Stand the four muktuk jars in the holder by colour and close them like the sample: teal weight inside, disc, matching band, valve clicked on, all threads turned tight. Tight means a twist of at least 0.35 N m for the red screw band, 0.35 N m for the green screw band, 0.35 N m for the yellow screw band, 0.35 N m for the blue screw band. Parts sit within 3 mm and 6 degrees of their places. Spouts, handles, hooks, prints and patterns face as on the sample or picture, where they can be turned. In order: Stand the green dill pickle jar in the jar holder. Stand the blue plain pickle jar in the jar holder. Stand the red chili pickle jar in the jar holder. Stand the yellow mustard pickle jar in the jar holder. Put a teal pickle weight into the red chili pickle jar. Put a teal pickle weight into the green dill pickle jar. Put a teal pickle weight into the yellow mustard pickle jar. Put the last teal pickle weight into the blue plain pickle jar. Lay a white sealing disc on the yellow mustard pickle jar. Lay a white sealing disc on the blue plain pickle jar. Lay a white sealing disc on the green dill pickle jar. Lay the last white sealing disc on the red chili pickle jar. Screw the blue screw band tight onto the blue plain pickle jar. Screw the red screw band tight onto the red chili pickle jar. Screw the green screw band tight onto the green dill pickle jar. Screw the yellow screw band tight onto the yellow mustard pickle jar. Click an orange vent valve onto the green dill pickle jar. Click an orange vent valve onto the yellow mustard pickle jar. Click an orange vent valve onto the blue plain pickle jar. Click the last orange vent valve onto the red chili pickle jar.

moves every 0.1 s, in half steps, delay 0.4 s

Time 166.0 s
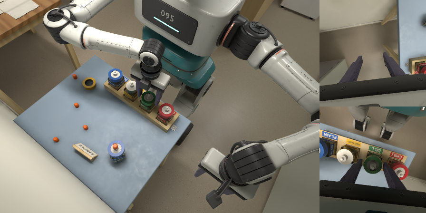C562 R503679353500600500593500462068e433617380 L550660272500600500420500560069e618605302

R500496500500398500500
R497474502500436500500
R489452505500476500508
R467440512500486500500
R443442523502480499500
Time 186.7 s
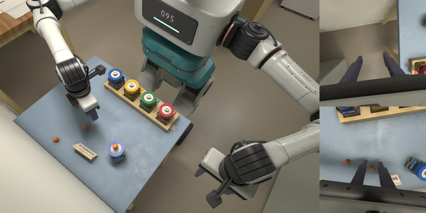C562 R448684334500600500561500421035e414619402 L550659272500600500420500560069e618606302

hold
hold
R500500500
R500502500
R500516500
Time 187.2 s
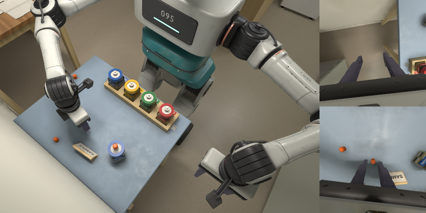C562 R440693328500600500568500426035e417623399 L550659272500600500420500560069e618606302

R503532501
R503534501
R500528500
R500516500
R500506500
hold
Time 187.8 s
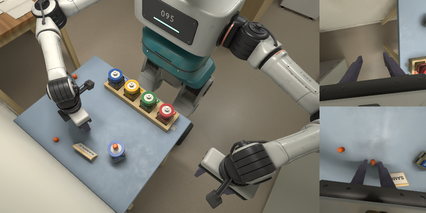C562 R441696328500600500568500426035e417624399 L550659273500600500420500560069e618606302

R500500500500500500465
hold
hold
hold
hold
hold
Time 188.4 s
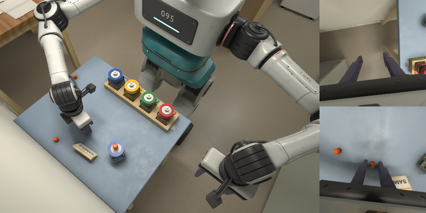C562 R441700328500600500568500426035e418626399 L550660272500600500420500560069e618606302

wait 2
R514482507
R533462514
R555450521
R572448529
R581452533
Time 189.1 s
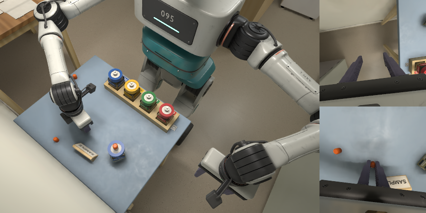C562 R441700328500600500568500426015e418626399 L550659272500600500420500560069e618606302

R584452533
R585454535
R582454534
R584454533
R584454533
